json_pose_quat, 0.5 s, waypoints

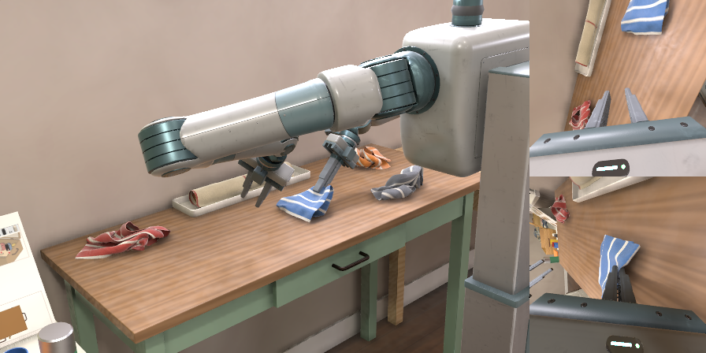R 585 -75 911, 0 71 -70, -1 -70 -71, 3. L 500 249 1004, 61 -13 -78, -74 -44 -50, 34. Base. Camera -717 1181 1622, 73 -59 -34, -64 -77 -4
{"right": {"position": [0.585, -0.075, 0.911], "rotation": [0.386, -0.923, 0.004, 0.003], "gripper": 0.003}, "left": {"position": [0.500, 0.249, 1.004], "rotation": [0.118, -0.792, 0.515, -0.307], "gripper": 0.034}, "base": [0.000, 0.000, 0.000]}

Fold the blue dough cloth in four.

{"right": {"position": [0.584, -0.120, 0.890], "rotation": [0.464, -0.886, 0.001, -0.001], "gripper": 0.005}, "left": {"position": [0.500, 0.248, 1.004], "rotation": [0.117, -0.793, 0.514, -0.306]}}
